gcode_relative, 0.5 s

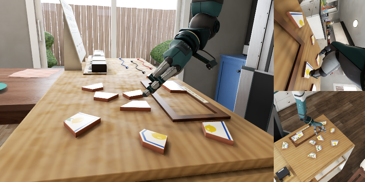R 574 260 72, 60 -14 -79, 47 86 21, 45, tips 15 6 124, 15 88 126, 6 43 74. Camera 726 674 203, -26 -92 -29, -96 26 3

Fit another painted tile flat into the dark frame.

G91 G1 X-35.6 Y47.2 Z15.6 A29.5 B21.2 C-12.3 S45.1
